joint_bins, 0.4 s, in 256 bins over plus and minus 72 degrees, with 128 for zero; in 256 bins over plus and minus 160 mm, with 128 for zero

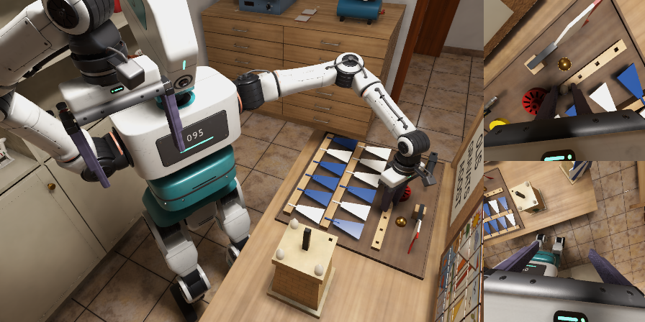R joints 166 23 -124 73 -27 115 -137, 331 -171 516, 0 0 -100, 0 -100 0, 128. L joints 105 66 -122 82 99 -74 8, 471 474 35, -1 0 -100, -8 -100 0, 34. Torso joints 377. Base. Camera 776 -234 888, -62 36 -69, 56 82 -8

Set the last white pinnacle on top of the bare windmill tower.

128 128 128 128 128 128 128 255 128 128 128 128 128 128 128 4 128 128 128 128
